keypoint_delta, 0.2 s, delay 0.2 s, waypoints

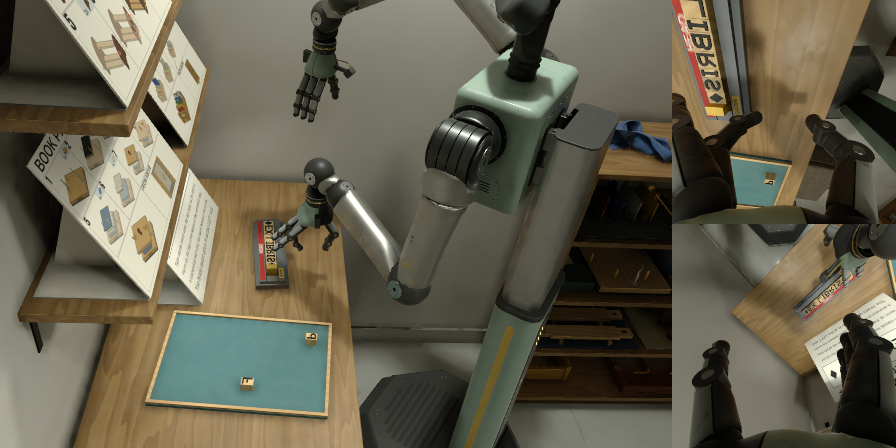R 26 779 1536, 0 100 0, -54 0 -84, 126, tips 0 -75 145, 23 74 147, 0 74 147, -23 74 147. L 33 1100 1337, 0 100 0, 99 0 12, 50, tips 0 35 145, 23 -102 129, 0 -33 146, -23 -103 129. Base. Camera 1205, 5 61 79, 100 -9 0

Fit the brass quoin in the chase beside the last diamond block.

R500500500499501501499500501 L544497516511500501494501499t500505500i500500500m500496500r500500500 B500500500
